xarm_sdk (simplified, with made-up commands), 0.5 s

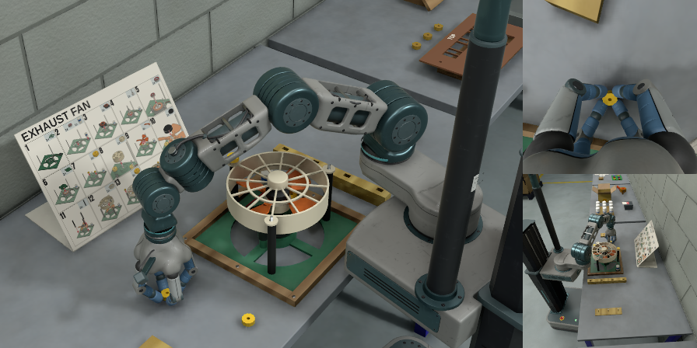R 358 478 818, 0 0 -100, 97 -25 0, 19, tips 0 -19 156, 19 0 157, 0 19 156, -19 0 157. Base. Camera -609 1089 2024, 58 -52 -63, -67 -74 0
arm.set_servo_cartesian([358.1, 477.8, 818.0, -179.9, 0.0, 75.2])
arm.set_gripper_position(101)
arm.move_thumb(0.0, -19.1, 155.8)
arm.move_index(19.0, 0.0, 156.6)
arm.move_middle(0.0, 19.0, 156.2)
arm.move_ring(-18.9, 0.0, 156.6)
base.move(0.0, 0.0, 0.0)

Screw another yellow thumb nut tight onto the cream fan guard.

arm.set_servo_cartesian([347.7, 452.8, 863.4, -180.0, -0.1, 105.9])
arm.set_gripper_position(22)
arm.move_thumb(0.0, -9.0, 150.9)
arm.move_index(2.0, 0.0, 147.6)
arm.move_middle(0.0, 2.3, 147.5)
arm.move_ring(-0.7, 0.0, 147.2)
